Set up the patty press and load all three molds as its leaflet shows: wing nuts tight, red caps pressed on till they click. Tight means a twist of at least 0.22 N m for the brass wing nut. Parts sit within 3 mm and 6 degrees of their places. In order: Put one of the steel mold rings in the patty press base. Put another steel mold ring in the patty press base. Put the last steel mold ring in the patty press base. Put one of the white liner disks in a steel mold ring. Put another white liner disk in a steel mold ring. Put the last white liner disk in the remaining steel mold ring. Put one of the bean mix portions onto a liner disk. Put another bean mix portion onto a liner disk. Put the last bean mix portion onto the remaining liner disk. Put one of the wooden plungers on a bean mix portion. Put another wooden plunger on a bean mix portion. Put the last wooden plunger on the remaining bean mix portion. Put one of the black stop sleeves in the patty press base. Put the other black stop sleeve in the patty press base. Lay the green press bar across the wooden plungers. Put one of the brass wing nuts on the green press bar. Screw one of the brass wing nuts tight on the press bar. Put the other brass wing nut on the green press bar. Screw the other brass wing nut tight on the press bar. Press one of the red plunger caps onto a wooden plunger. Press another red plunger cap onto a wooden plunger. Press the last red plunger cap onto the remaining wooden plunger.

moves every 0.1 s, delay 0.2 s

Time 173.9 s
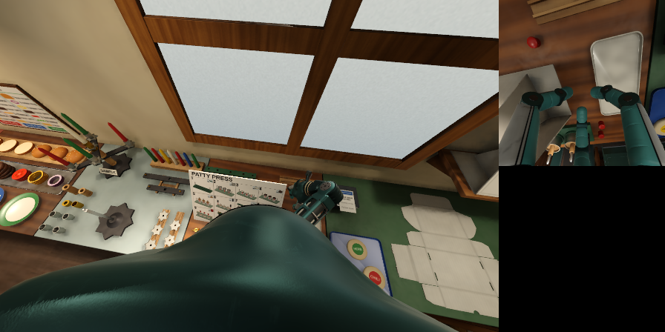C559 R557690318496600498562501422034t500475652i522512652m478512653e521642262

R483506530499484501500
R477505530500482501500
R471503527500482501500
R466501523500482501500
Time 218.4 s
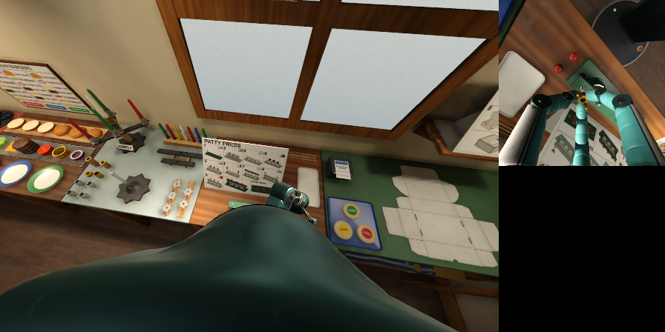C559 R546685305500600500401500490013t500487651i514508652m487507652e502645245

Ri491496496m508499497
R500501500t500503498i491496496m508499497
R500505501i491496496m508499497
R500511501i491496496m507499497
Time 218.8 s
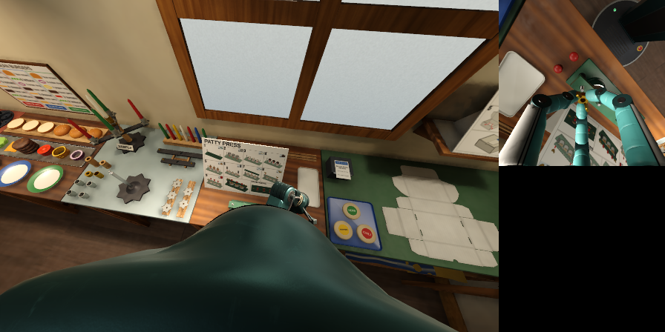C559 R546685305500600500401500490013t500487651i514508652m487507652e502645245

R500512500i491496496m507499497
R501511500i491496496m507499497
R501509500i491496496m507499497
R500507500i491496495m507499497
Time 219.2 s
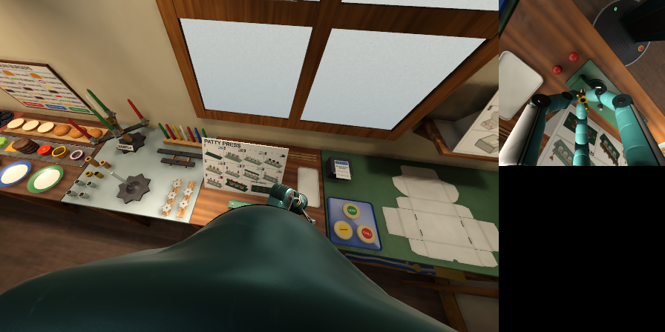C559 R546690305500600500401500490013t500486651i514508652m487507652e502645244

R500504500t500503499i491496496m507499497
Ri491496495m507499497
Ri491496496m507499497
Ri491496496m507499497
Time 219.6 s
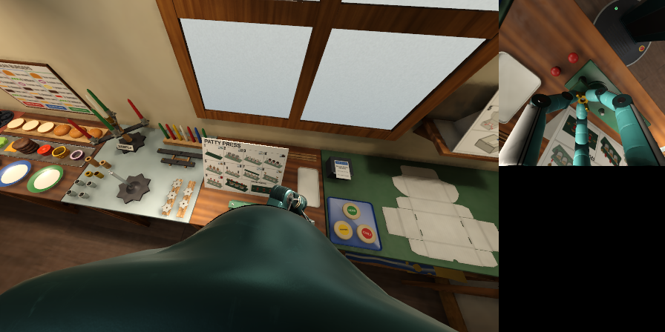C559 R546692305500600500401500490013t500486651i514508652m487507651e502645244

Ri491496496m507499497
R500500500i491496496m507499497
Ri491496495m507499497
R500502500i491496495m507499497
R500503500i491496495m507499497
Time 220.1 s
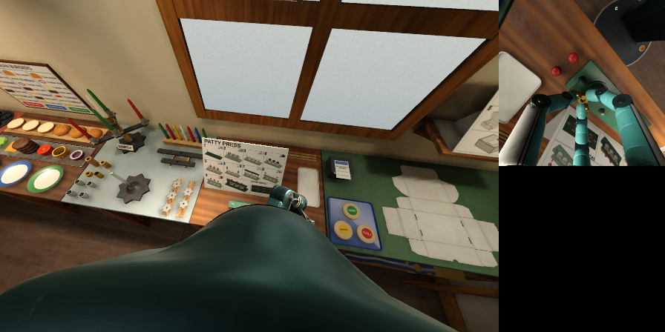C559 R546692305500600500401500490013t500486651i514508652m487507651e502645244

Ri491496496m507499497
Ri491496496m507499497
Ri491496496m508499497
Ri490495495m508499497
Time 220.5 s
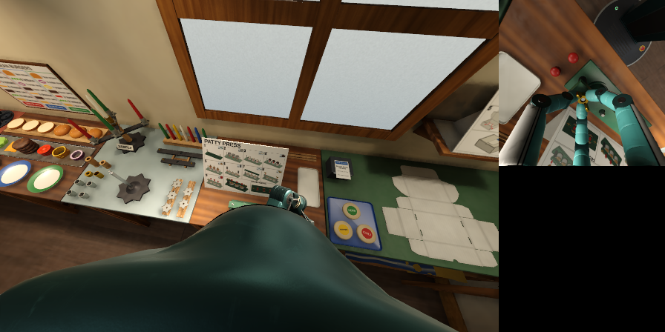C559 R546693305500600500401500490013t500486651i514508652m487507652e502645244

R500500500t500502499i493497497m506500498
Rt500501500i497499499m502500499
Rt500499500i501500500m499500500
Rt500499500i501501500m499501500
Rt500498500i502501500m498501500
Rt500497500i502501500m498501500
Rt500493500i505503500m494503500
Rt500487500i510506500m490506500
Rt500484501i513507501m487508501
hold
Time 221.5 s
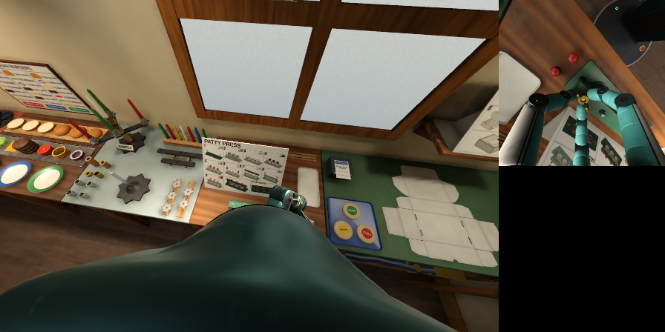C559 R546693305500600500401500490024t500480652i519511652m483510652e502645244

Ri505503500
hold
Rt500499500
hold
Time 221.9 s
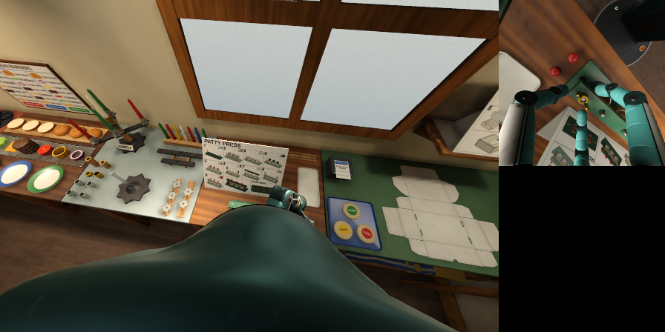C559 R546693305500600500401500490051t500466653i529517652m471517653e502645244

hold
R497497504500500503500
R493495507499500507500
R491494504499500508500
R491495498499500507500
R495497489500499504500
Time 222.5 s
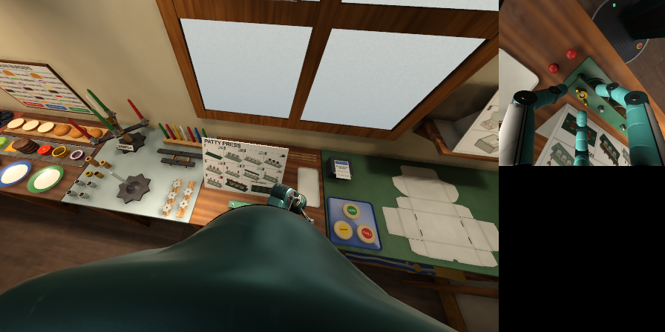C559 R544691307494600500401494490051t500466653i529517652m471517653e503645247

R497499482
R491500482500499500500
R484501486499498500500
R481501495
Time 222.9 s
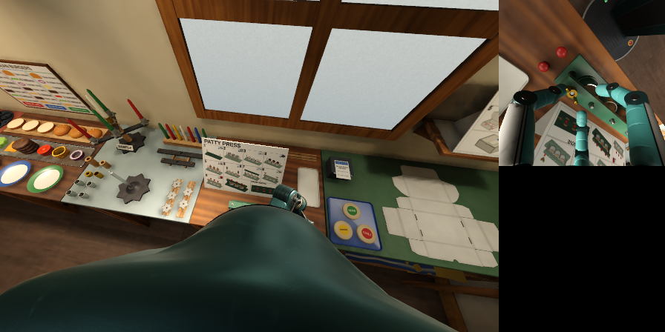C559 R542690302489599500401489489052t500465653i529517652m471517653e501645243

R481501505500499500500t500503499
R487500515500498501500t500505499
R495500521500498501500
R507500521501498500500
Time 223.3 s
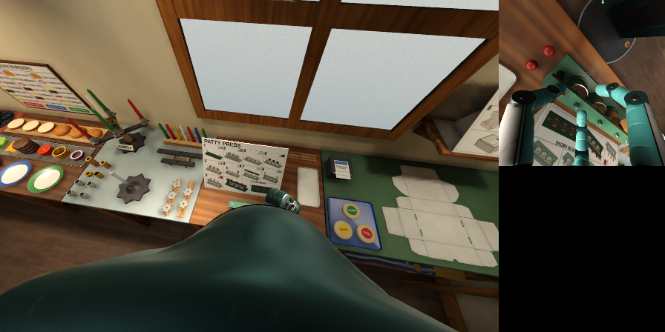C559 R535690300489599499401489487054t500462653i529517652m471517653e500644239

R516500516501498500500
R520500506500498500500
R521501495500498500500t500495501
R515501485500498500500t500494502
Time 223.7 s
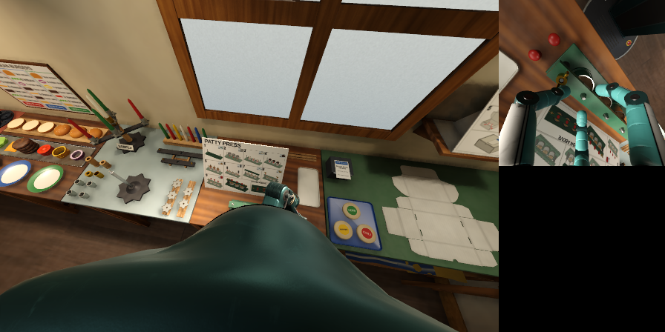C559 R537690307489599498402489485048t500471651i529517652m471517653e503645245

R506501479500498500500t500493502
R495500479500498500500t500495501
R485500484t500498500
R480501495500499500500
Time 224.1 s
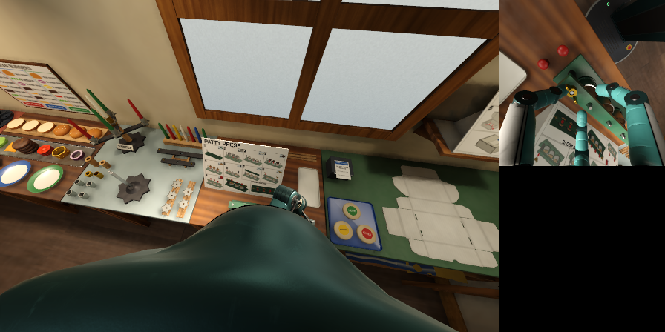C559 R542690302488599498402488481052t500465653i529517652m471517653e501645242

R481501505500498500500
R487500514t500505499
R495500522500498500500t500506499
R506500525t500505499
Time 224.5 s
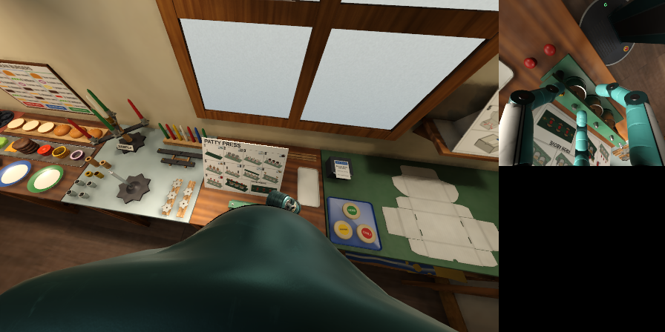C559 R534691300489599497403489479055t500461653i529517652m471517653e500644239

R515500518501497500500
R520500507
R521501495500498500500t500495501
R516500485500498500500t500494502
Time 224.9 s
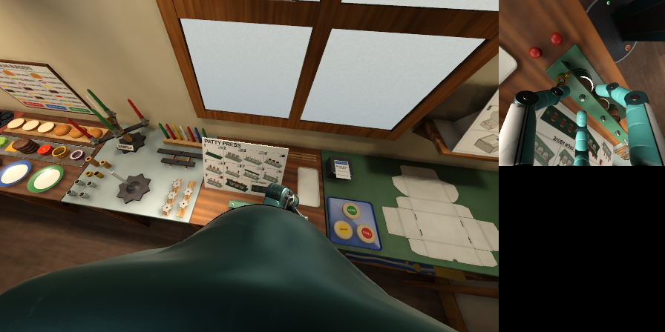C559 R536691306489599497403489477048t500471651i529517652m471517653e502645244

R507500479500498500500t500493502
R496501479
R486501484500499500500
R481500494500498500500
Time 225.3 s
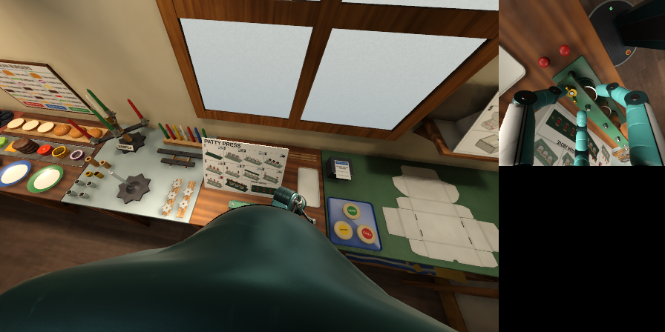C559 R542691302489599497404489474052t500465653i529517652m471517653e500645242

R481500504t500503500
R487500514500499500500t500505499
R494501522500498501500t500506499
R505500524501497501500t500504499
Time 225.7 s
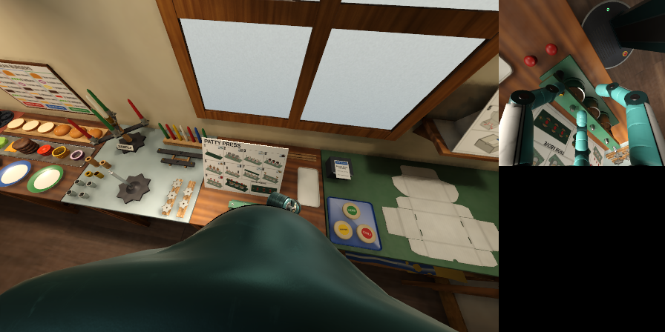C559 R535691299490599497405489472055t500461654i529517652m471517653e498644237

R514500518
R520501508500498500500
R522500497500497500500t500495501
R516500485t500494502
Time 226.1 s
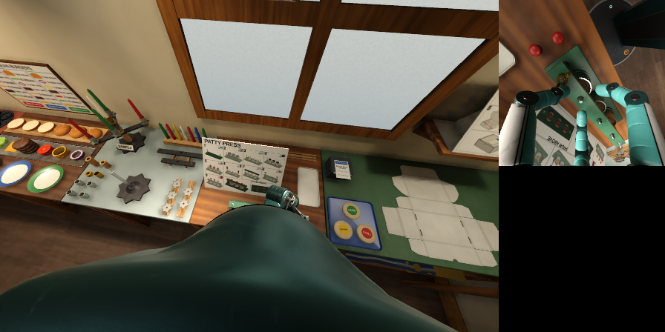C559 R537691306489599496405488470048t500471651i529517652m471517653e502645244

R508500479501499500500t500494502
R496500479500498500500t500495501
R487500484
R481501493500499499500t500501499
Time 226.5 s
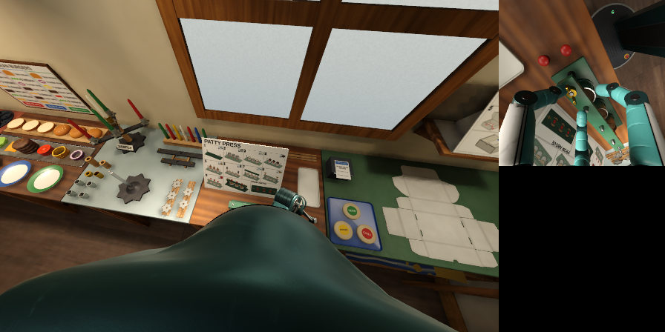C559 R542691300488599497406488467053t500464653i529517652m471517653e498644239

R480501503500499500500t500504499
R486500513500498501500t500506499
R494500522t500506499
R505500523500498500500t500504500
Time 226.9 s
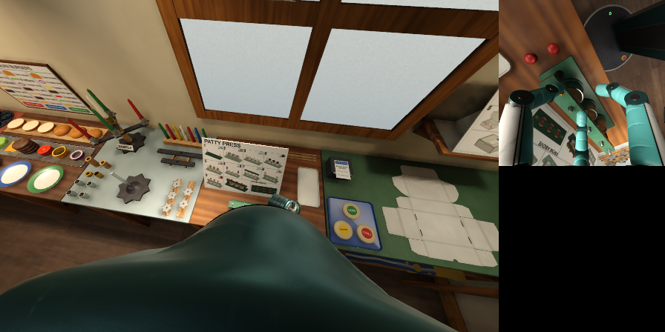C559 R535691298490599496407489465055t500460653i529517652m471517653e498644235

R513501519500497500500t500502500
R520501510
R522500499501498500500t500495501
R517500489t500494501
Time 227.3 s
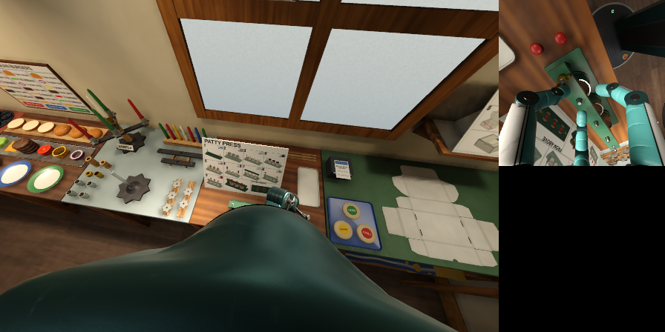C559 R537691305489599495408488463048t500471651i529517652m471517653e501645242

R509500484500501500500t500494501
R500500485500508500500t500495501
R493499490500515500500
R489500495499518500500
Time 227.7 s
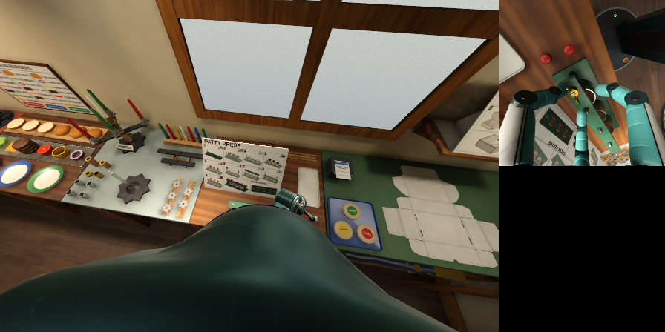C559 R543691302489599496408488462052t500466652i529517652m471517653e500645241

R488501499499519500500t500502500
R489501501499519500500t500505499
R489501502500519501500t500508499
R489501503500519501500t500510498
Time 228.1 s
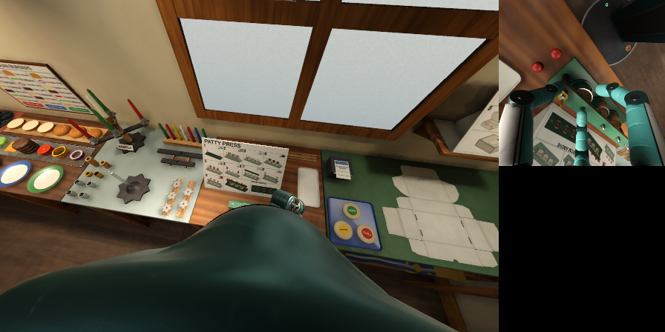C559 R539691300489599499402489486056t500458654i529517652m471517653e499645240

R489501504499518501500t500513498
R489501506499518501500t500515497
R490501507499519502500t500518497
R491501507499519502500t500520496
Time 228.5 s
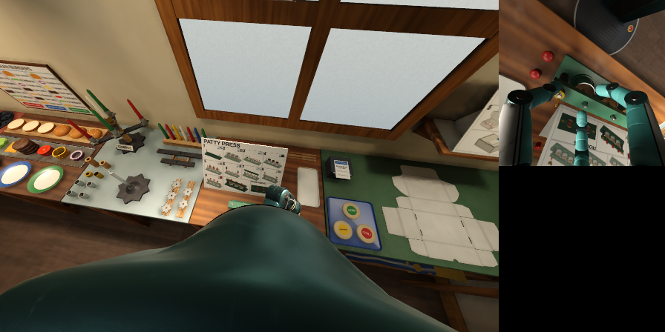C559 R536691302490599503402490517059t500455654i529517652m471517653e501645244

R492501507500517502500t500523495
R491501505500510502500t500525494
Rt500527494
R490501502500501502500t500529493
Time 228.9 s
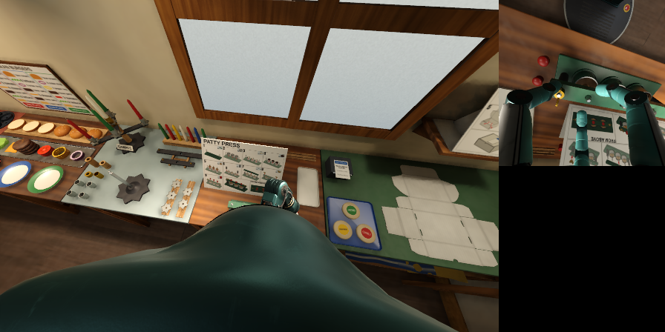C559 R535691305491599505409490540059t500454654i529517652m471517653e502645248

Rt500531492
R491501502t500532491
Rt500533490
R491501502t500517495i498499500m503498500
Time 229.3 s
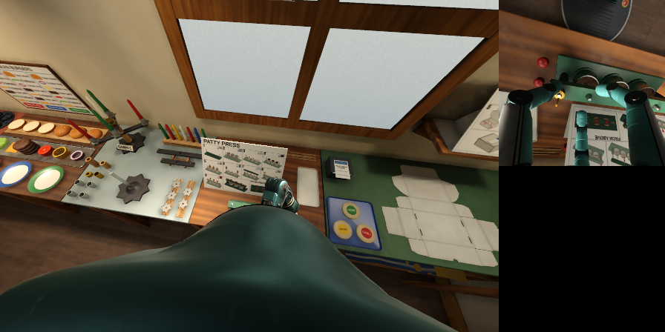C559 R535691305492599505410490543058t500456654i529517652m471517653e502645249

R497499500t500506498i496498500m505497500
R505496498t500503499
R509489499i496498500m504498500
R511483503500501500500i499499500m501500499
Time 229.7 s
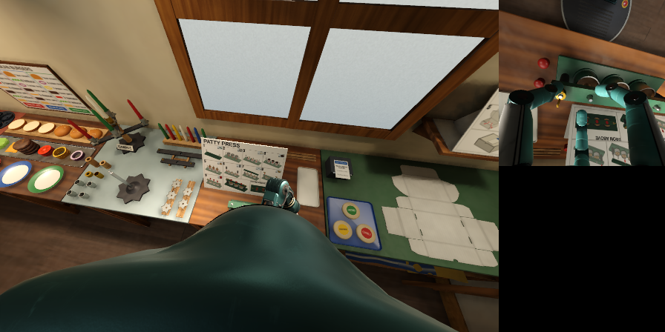C559 R537691304490599505410489543052t500459653i527516652m474515653e503645249

R518485511500505500500t500510497i490494496m511494495
R525491519500509500500t500522493i476486488m524486487
R531498526500513500500t500504500i499500501m499501501
R534503531500515501500t500499503
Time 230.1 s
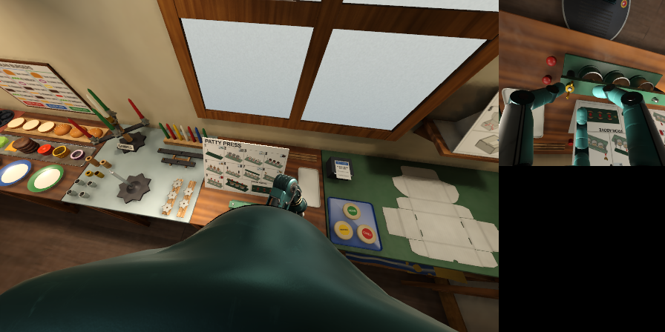C559 R543685306490599506412489546043t500463652i523514652m478513651e507645254

R531505529500515501500t500497504
R525504522500512500500
R515502511t500509496i489494495m511494495
R505500503501502500500t500501499i501501500m499500500
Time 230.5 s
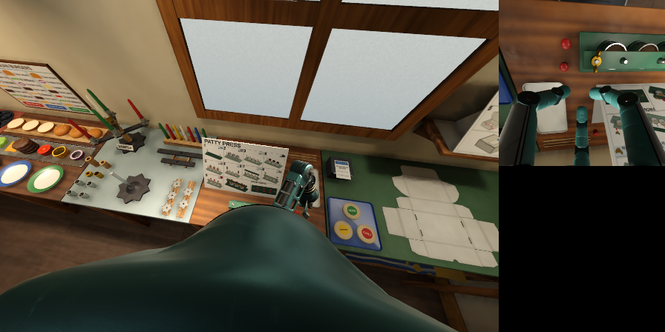C559 R558686319490599508425488565036t500472653i522512652m478513652e518640272

Rt500499501
Rt500497502
hold
hold
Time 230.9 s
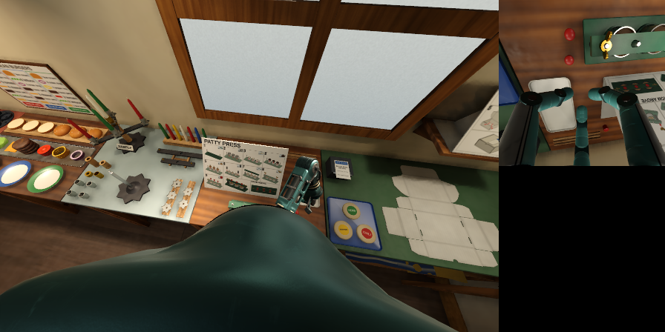C559 R560687321490599509428487568031t500475652i520512651m480511651e519639273

hold
R500501500
hold
hold
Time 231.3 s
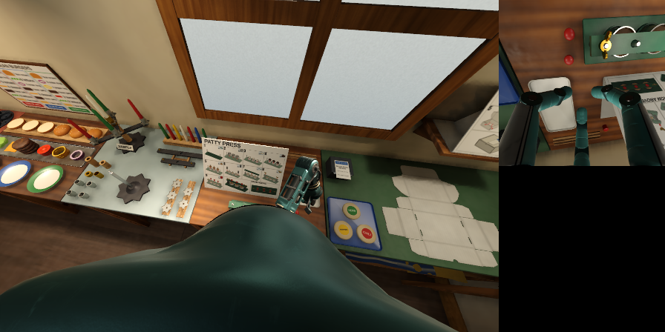C559 R560687321490599509428487568036t500474652i523513652m477513652e519639273

hold
B503500500
B513500500
B528500500
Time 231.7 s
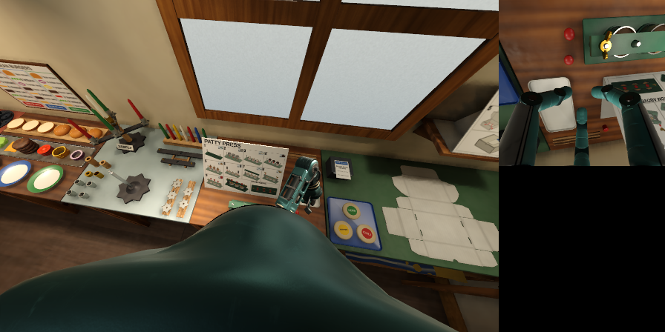C559 R560687321490599509427487568036t500474652i523513652m477513652e519639273

R501501504 B541500500
B551500501
B556500501
R500501502 B558500500
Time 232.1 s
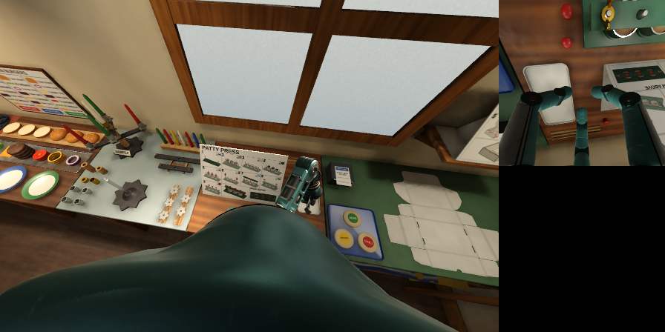C559 R560686322491599509428487568036t500474652i523513652m477513652e519640272

B556500500
B550500501
B540500501
B528500500
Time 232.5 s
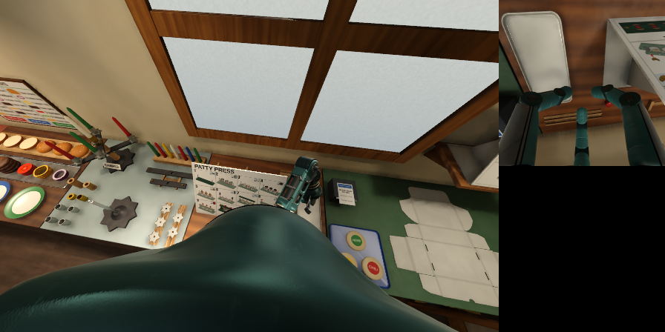C559 R560687321490599508428487568036t500474652i523513652m477513652e519639272

B514500500
hold
hold
hold
